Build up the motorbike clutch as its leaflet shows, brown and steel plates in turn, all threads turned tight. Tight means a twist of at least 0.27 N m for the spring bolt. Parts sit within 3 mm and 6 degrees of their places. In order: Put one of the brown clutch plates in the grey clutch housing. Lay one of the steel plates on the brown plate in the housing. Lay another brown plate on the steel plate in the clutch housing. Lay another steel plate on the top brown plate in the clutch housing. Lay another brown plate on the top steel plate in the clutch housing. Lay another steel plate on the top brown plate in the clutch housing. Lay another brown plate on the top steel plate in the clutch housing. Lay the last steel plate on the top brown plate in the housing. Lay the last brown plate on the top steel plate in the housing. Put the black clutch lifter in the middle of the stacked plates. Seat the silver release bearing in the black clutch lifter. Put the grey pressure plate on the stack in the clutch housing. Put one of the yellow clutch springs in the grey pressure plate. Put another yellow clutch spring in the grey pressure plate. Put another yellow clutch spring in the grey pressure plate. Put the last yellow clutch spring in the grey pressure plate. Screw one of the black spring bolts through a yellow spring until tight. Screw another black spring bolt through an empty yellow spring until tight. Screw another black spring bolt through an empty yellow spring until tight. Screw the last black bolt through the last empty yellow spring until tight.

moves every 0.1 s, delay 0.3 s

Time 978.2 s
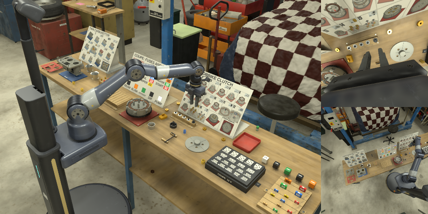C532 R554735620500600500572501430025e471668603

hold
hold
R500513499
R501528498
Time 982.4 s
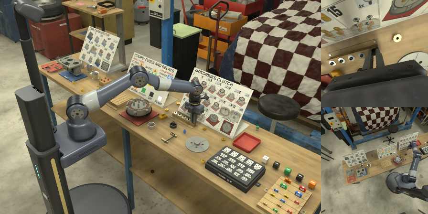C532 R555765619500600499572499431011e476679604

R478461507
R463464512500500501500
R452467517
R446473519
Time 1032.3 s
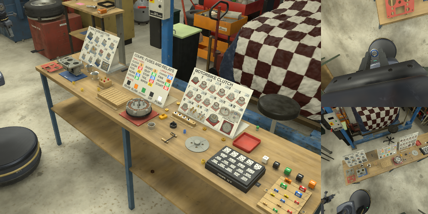C532 R215702819510599512577500436025e159627746

B501487499
B501483499
B500479500
B500476500
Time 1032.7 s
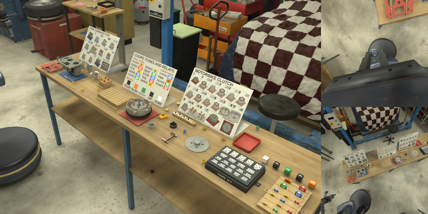C532 R216702818510599512577500436025e161627745

B501472500
B501468500
B501464500
B501461500
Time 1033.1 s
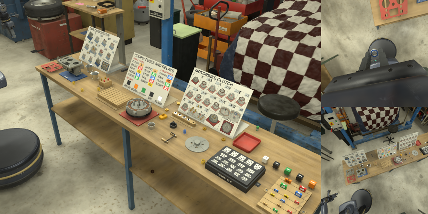C532 R223702812510599512577500436025e167627738

B501458500
B501455500
B501452500
B501448500
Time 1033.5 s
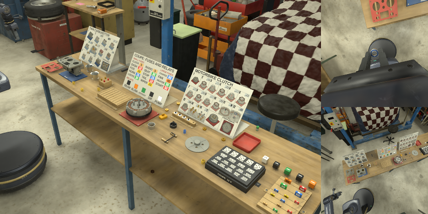C532 R234702801510599512577500436025e179627728

B501446500
B502443500
B502441500
B502438500
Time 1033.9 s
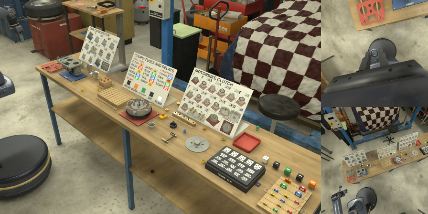C532 R250702787510599512577500436025e194627713

B501437500
B501434500
B501433500
B502431500
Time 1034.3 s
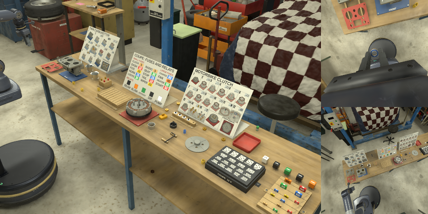C532 R267702771510599512577500436025e213627695

B502429500
B502428500
B502428500
B502428500
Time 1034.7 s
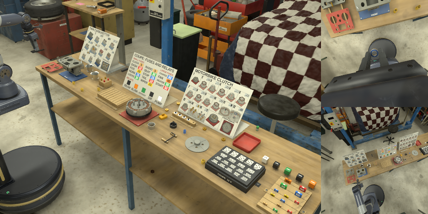C532 R291702748510599512577500436025e235627675

B501426500
B501424500
B502426500
B502426500
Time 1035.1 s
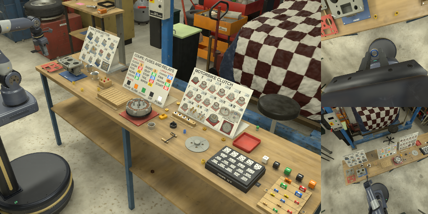C532 R314702726510599512577500436025e258627653

R500500500 B502426500
B502427500
B502427500
B501427499
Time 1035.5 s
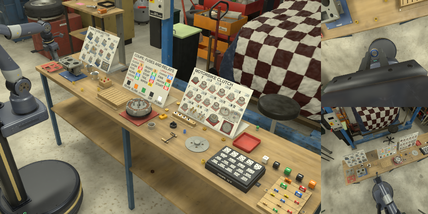C532 R335702706510599512577500436025e282627630

B501429499
B502430500
B502432500
B502432500
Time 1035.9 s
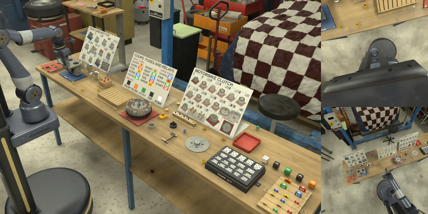C532 R359702683510599512577500436025e306627607

B501435500
B501436500
B502440500
B502443500
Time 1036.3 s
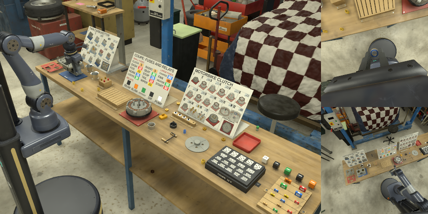C532 R384702659510599512577500436025e328627586

B501444500
B501446500
B501450500
B501453500
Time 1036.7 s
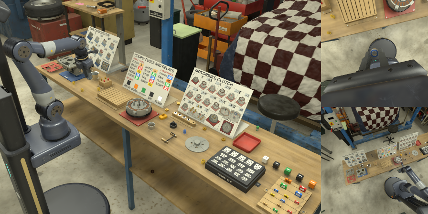C532 R404702641510599512577500436025e347627568

B501456500
B501460500
B501462500
B501466500
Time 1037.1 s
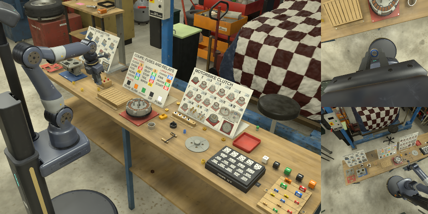C532 R420702625510599512577500436025e364627552

B501470500
B501473500
B500477500
B500481500
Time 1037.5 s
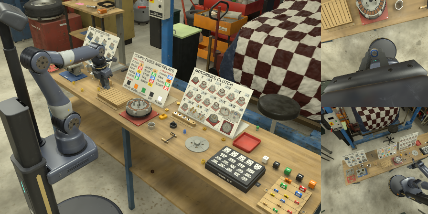C532 R431702615510599512577500436025e376627540

B500485500
B501489500
B500492500
hold
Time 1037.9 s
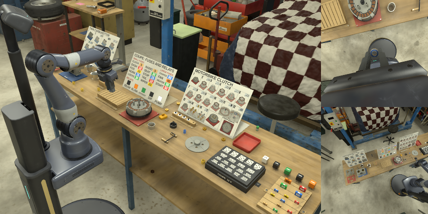C532 R440702606510599512577500436025e384627533

hold
hold
hold
hold
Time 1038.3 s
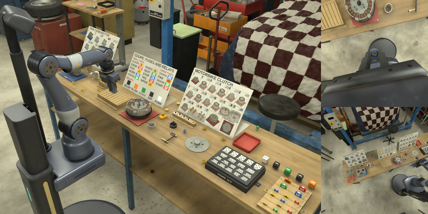C532 R443702604510599512577500436025e386627531

R508510512500501500500
R517520525
R522526533500501500500
R523528535500502500500
